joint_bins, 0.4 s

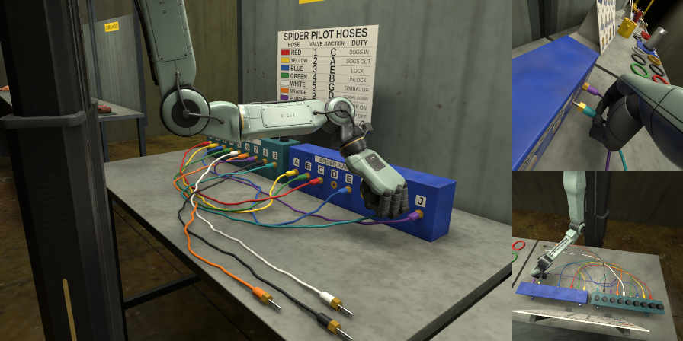R joints 1 1 92 -29 -72 74, 562 -90 51, 14 11 -98, 38 -92 -5, 0, tips 22 45 128, 25 63 130, 8 53 82, -14 49 74. Torso joints 813. Base. Camera 70 -822 415, 24 93 -29, 97 -25 0

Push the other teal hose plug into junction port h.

124 137 117 126 128 133 0 129 131 126 129 125 126 128 128 125 128 130 125 128 128 128 128
